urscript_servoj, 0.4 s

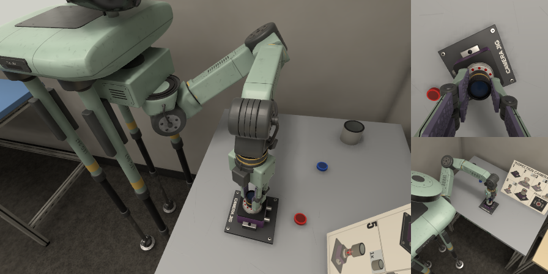R joints -41 114 72 121 60 92 -156, 559 -166 100, -1 0 -100, -95 31 1, 28. Torso joints 618. Base. Camera 661 -483 624, -39 62 -68, 90 42 -14
servoj([-0.7158, 1.9903, 1.2494, 2.1035, 1.0438, 1.6133, -2.7213])
rq_move(195)
set_torso([0.618])
set_base([0.000, 0.000, 0.0000])

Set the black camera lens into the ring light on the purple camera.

servoj([-0.7156, 1.9837, 1.2650, 2.1141, 1.0572, 1.5994, -2.7240])
rq_move(211)
